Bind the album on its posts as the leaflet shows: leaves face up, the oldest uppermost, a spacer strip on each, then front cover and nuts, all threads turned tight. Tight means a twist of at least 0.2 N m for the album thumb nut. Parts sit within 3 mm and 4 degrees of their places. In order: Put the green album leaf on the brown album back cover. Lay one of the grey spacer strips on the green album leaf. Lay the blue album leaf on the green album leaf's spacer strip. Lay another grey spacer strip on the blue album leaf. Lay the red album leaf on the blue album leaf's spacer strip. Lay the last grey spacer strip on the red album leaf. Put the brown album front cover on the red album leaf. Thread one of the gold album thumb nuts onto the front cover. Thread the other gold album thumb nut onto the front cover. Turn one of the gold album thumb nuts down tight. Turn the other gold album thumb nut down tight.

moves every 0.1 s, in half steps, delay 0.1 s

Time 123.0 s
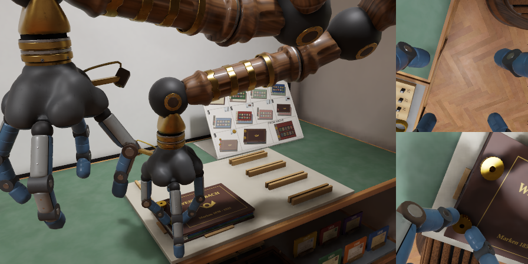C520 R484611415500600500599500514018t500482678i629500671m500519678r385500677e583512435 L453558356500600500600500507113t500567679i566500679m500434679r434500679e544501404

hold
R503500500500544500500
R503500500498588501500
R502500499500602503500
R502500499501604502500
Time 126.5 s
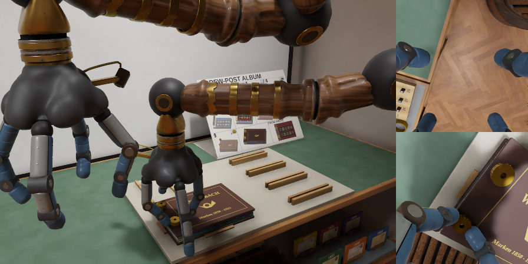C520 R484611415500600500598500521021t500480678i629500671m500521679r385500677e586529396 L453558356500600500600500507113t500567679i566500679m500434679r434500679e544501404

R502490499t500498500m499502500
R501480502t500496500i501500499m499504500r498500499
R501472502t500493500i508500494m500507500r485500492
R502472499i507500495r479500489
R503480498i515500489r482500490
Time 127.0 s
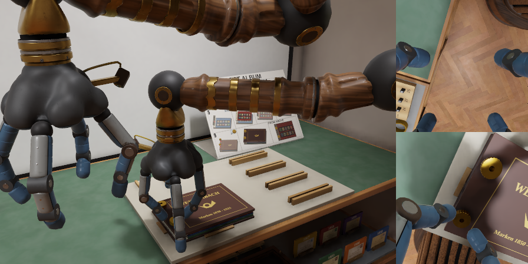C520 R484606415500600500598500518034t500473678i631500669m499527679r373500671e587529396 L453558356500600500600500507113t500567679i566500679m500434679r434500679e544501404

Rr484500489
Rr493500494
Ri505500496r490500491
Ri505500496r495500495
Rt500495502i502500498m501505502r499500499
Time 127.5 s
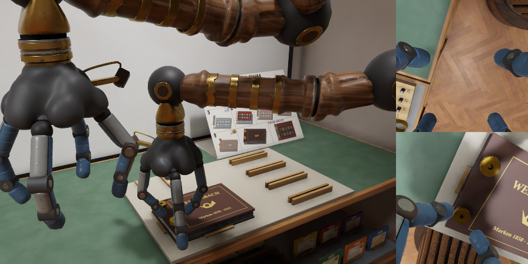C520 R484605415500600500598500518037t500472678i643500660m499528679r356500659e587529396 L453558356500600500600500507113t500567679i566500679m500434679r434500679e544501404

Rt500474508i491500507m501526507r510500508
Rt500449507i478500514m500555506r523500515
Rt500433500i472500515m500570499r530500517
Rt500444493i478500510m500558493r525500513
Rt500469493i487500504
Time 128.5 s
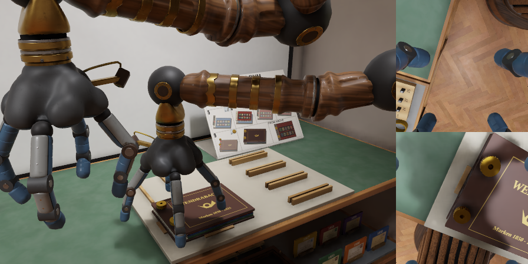C520 R484605415500600500598500519195t500390679i609500679m500610679r390500679e587529396 L453558356500600500600500507113t500567679i566500679m500434679r434500679e544501404

R502498499500476500500t500513500i491500500m500489500r510500500
R503498500500452500500i489500500m500489500r512500500
R503500500498428501500t500508500i490500500m500489500r511500500
R502500499498410501500t500505500i490500500m500489500r511500500
R503498500500404500500t500505500i490500500m500489500r511500500
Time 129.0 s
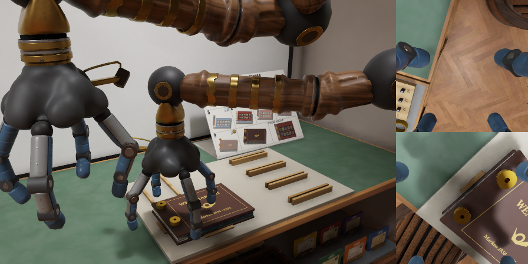C520 R484605415500600500569500572167t500406679i594500679m500592679r407500679e587529398 L453558356500600500600500507113t500567679i566500679m500434679r434500679e544501404

R503498500500404500500t500505500i490500500m500489500r511500500
R502498499500406500500t500506500i490500500m500489500r511500500
R502500499500406500500t500507500i490500500m500489500r511500500e499494523
R502500499498402501500t500508500i490500500m500489500r511500500
R503500500498400501500t500508500i489500500m500488500r511500500
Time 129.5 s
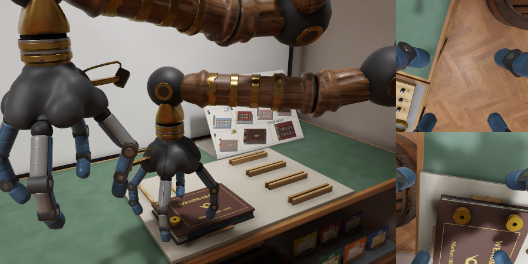C520 R484605415500600500493500600143t500415679i580500679m500577679r422500679e587528402 L453558356500600500600500507113t500567679i566500679m500434679r434500679e544501404

R503498500500400500500t500509500i489500500m500488500r512500500
R503498500500402500500t500509500i489500500m500488500r512500500
R502500499500400500500t500509500i489500500m500488500r512500500
R502500499500400500500t500509500i488500500m500488500r512500500
R502498499500400500500t500510500i488500500m500488500r512500500
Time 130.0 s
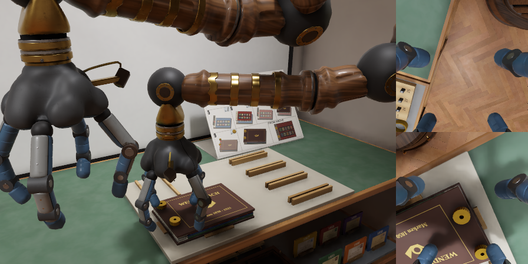C520 R484606415500600500414500551112t500428679i564500679m500560679r439500679e588527407 L453558356500600500600500507113t500567679i566500679m500434679r434500679e544501404

R502498499500400500500t500511500i487500500m500487500r513500500
R504500499499400498500t500512500i487500500m500487500r513500500
R504500499499400498500t500513500i487500500m500487500r513500500
R502498499500400500500t500513500i487500500m500487500r513500500e497490530
R502498499500400500500t500513499i486500499m500487499r513500499
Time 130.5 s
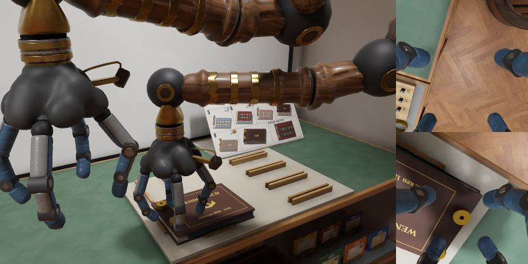C520 R484606415501600500409501459075t500447679i545500680m500541679r458500679e588526412 L453558356500600500600500507113t500567679i566500679m500434679r434500679e544501404

R503498500500400500500t500514499i486500499m500487499r513500499
R503498500500400500500t500513500i487500500m500494500r511500500
R502500499500400500500t500512500i495500500m500495500r505500500
R503500498500400500500t500512500i495500500m500496500r504500500
R503498500500400500500t500502499i496500499m500496499r504500499
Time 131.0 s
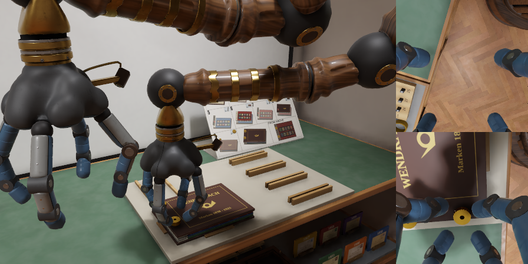C520 R484606415500600501482501402043t500467679i531500679m500530679r471500679e588523419 L453558356500600500600500507113t500567679i566500679m500434679r434500679e544501404

R503498500499400498500t500504497i489500496m500490496r510500496e493480538
R503498500499400498500t500504500i498500500m500499500r501500500
R503498500499398498500t500504500i497500499m500497499r503500499
R502500499498398501500t500506498i493500497m500493497r506500497
R502500499498400501500t500501501i502500501m500503501r497500501
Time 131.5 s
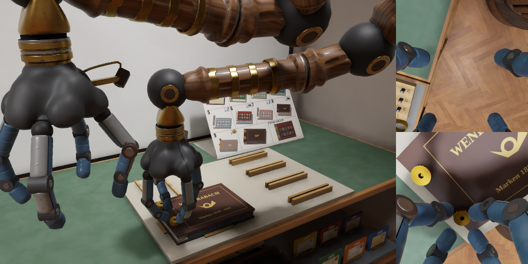C520 R484607415500600501577501437028t500474677i522500676m500521676r479500676e586518428 L453558356500600500600500507113t500567679i566500679m500434679r434500679e544501404

R504498499500400500500t500501500i499500500m500499500r501500500
R503498500500402500500t500497502i506500503m500506503r493500503
R503498500499420498500t500500501
R502498499499442498500
R502498499500468500500
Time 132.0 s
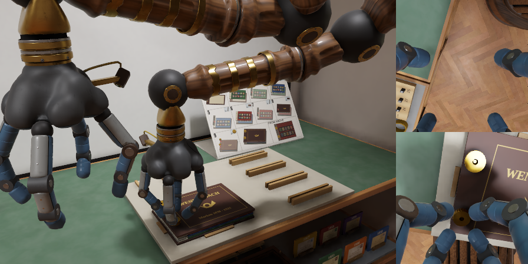C520 R484606415500600501600500502034t500473679i526500679m500526678r473500679e584513436 L453558356500600500600500507113t500567679i566500679m500434679r434500679e544501404

R502498499498488501500
hold
Rm500501500
R503498500500502500500
hold
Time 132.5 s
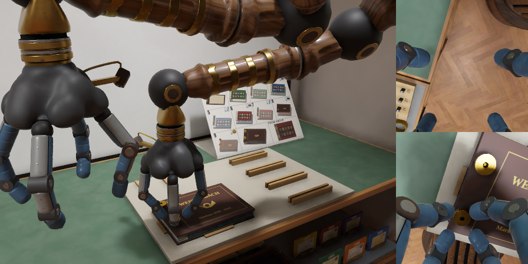C520 R484606415500600500600500507034t500473679i527500679m500527679r473500679e584512436 L453558356500600500600500507113t500567679i566500679m500434679r434500679e544501404

R502500499
R503504498
R503510498
R503514500
R503516500t500506500i495500500m500496500r505500500
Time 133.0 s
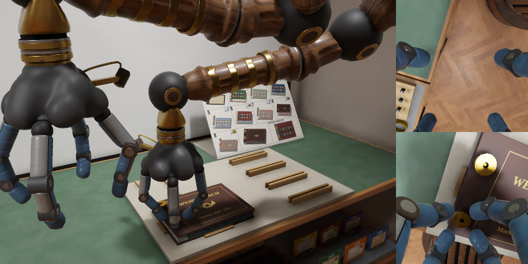C520 R484609415500600500600500507035t500473679i527500679m500527679r473500679e583513436 L453558356500600500600500507113t500567679i566500679m500434679r434500679e544501404

R504514499500502500500
R503508498t500506500i494500500m500495500r505500500
R502502499t500504500i495500500m500495500r505500500
Rt500500499m500495500r504500500
Rt500504498i495500497m500496498r504500498
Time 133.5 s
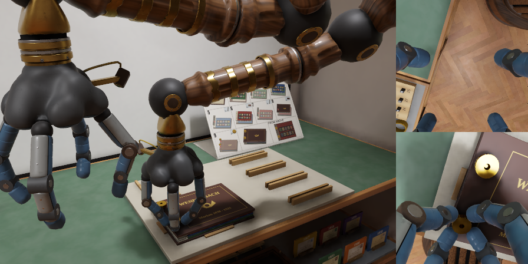C520 R484611415500600500600500506023t500479679i521500680m500521679r479500679e583513435 L453558356500600500600500507113t500567679i566500679m500434679r434500679e544501404

Rt500509495i488500493m500490494r511500493
Rt500513493i483500490m500486491r516500490
Rt500513493i483500490m500485491r517500490
R503498500500522500500t500514492i481499488m500483490r519500489
R503498498500562500500t500515492i480499488m501482489r520500488
R503498498500592500500
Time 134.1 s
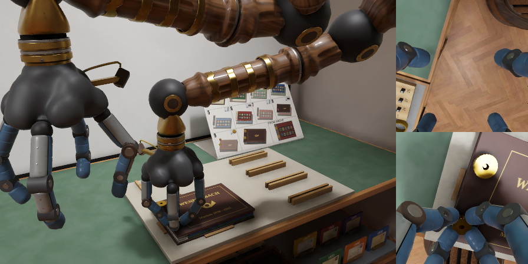C520 R484611415500600500600500493018t500481678i518501677m499519677r480500678e584515433 L453558356500600500600500507113t500567679i566500679m500434679r434500679e544501404

R503498498500602500500
R503498498500604500500
R502498499502606499500e504514472
R502500499502606499500
R502500499501604502500
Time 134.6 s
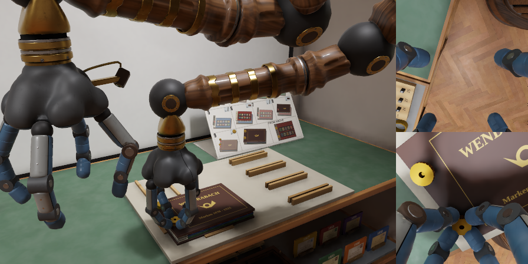C520 R484611415501600500550500414018t500482678i518501677m499519677r481500677e586520424 L453558356500600500600500507113t500567679i566500679m500434679r434500679e544501404

R502498499501604502500
R502498499500604500500i480497488
R502498499500604500500
R502498499502602499500
R502498499502602499500
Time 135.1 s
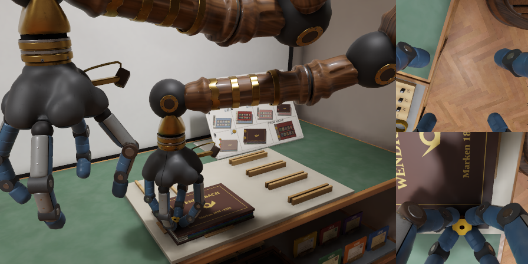C520 R484612415500600500455500411018t500482678i518501677m499519677r481500677e587524416 L453558356500600500600500507113t500567679i566500679m500434679r434500679e544501404

R500498500501602502500
R500498500501600502500
R501498502501600502500
R503498500500600500500
R503498500500598500500e497502490
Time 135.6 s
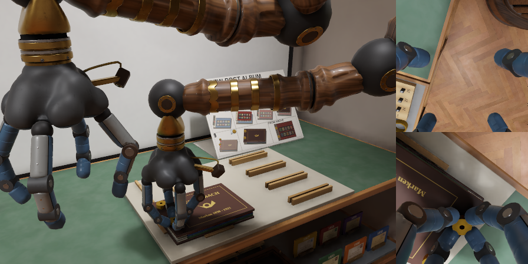C520 R484612415500600500401500486018t500482678i518501677m500519677r481500677e587527409 L453558356500600500600500507113t500567679i566500679m500434679r434500679e544501404

R503498500501598502500
R503498500501600502500
R503498500500600500500
R503498500500598500500
R504498499503598500500
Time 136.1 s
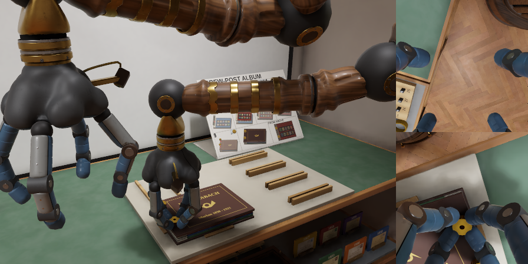C520 R484612415500600500438501578018t500482678i518500677m500519677r481500677e587528405 L453558356500600500600500507113t500567679i566500679m500434679r434500679e544501404

R504498499503600500500
R504498499500600500500
R504498499500598500500
R504498499501598502500
R504498499501600502500
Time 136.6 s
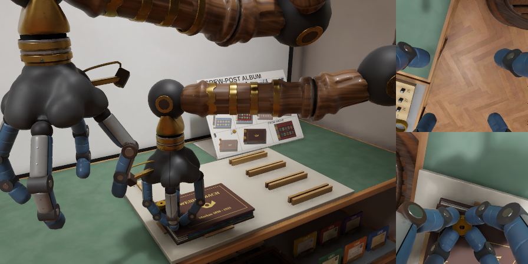C520 R484612415501600500518500598018t500482678i518500677m500519677r481500677e587529400 L453558356500600500600500507113t500567679i566500679m500434679r434500679e544501404

R504498499500600500500t500508496i489498494m501490495r511501494
R504498499500598500500t500501500i499500500m500499500r501500500
R503498498502586499500t500499500i501500500m500501500r499500500
R503496498502550499500t500499500i501500500m500501500r499500500
R503494498500504500500t500498499i501500499m500502499r498500499
